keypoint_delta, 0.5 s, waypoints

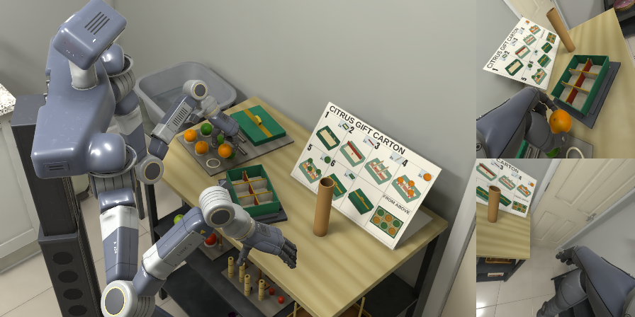R 69 1094 913, 0 100 0, 99 0 15, 96, tips 15 -12 123, 21 106 124, 4 106 125, -13 107 122, -28 104 102. L -37 1304 1580, -4 100 1, -97 -5 24, 26, tips 15 -18 124, 15 -74 125, 7 -45 63, -10 -43 56, -22 -42 51. Base. Camera 2335, 0 65 76, 100 0 0

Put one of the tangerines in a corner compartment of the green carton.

R499500500501500499501500499 L543521434518501506483499499t501484497i502516497m500500501r500501500l501500500 B500500500
